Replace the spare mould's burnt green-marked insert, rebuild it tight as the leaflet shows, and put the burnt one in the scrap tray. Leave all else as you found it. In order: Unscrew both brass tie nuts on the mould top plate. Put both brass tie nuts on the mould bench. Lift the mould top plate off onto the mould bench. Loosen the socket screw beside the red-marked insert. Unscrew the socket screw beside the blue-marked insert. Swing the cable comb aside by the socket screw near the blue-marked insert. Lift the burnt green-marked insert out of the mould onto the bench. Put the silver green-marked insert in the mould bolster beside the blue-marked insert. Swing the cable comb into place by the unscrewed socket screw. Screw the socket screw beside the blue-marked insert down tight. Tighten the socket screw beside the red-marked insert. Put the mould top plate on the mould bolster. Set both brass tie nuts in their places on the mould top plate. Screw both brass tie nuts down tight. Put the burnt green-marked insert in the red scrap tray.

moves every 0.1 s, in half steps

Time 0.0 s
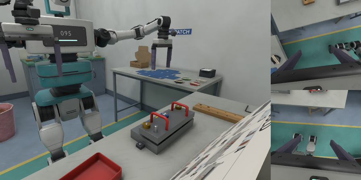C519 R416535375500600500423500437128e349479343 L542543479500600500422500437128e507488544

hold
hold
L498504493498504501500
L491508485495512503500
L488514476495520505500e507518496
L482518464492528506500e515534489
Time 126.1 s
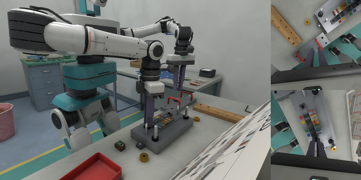C519 R514576366500600500522500402008e447499333 L556561426500600500404500472018e551478500

R500500498498592500500
R500500498500608500500
R500500498500610500500
R500500498500610500500
R500500498500608500500
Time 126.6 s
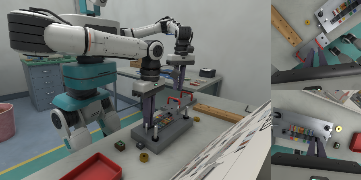C519 R514576366500600500428500430008e447499333 L556561426500600500404500472018e551478500

R500500498500608500500e502494500
R500500498500610500500
R500500498500610500500
R500500498500610500500
R500500498500608500500
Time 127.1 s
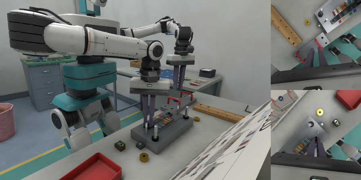C519 R514577366500600500404500526008e447499333 L556561426500600500404500472018e551478500

R500500498500608500500
R500500498500610500500
R500500498500610502500
R500500498500610502500e502492500
R500500498500608500500
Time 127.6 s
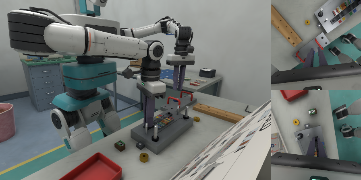C519 R514577366500600501474499596008e447499333 L556561426500600500404500472018e551478500

R500500498498608500500
R500500498498610500500
R500500498500610500500
R500500498500608500500
R500500498500608502500
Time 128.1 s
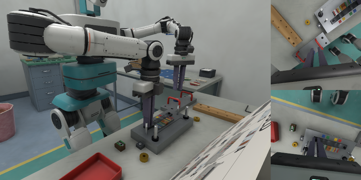C519 R514577366500600500569500572008e447500333 L556561426500600500404500472018e551478500

R500500498500610502500
R500500498498610500500
R500500498498610500500e500496500
R500500498500610500500
R500500498500608500500
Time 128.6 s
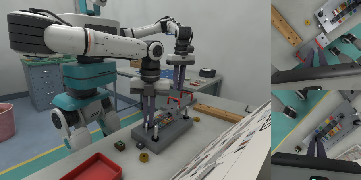C519 R514577367500600500597500476008e447500333 L556561426500600500404500472018e551478500

R500500498500608500500
R500500498500602502510e502494500
R500500498500566502509
R500500498500520500500
R500500498500462500500
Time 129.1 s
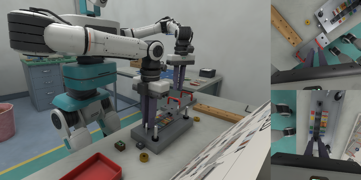C519 R514577366500600500570500429018e447499333 L556561426500600500404500473018e551478500

R500500502500414500500
R500500502500394500500
R500500500500390500500
R500500500500390500500
R500500500500390498500
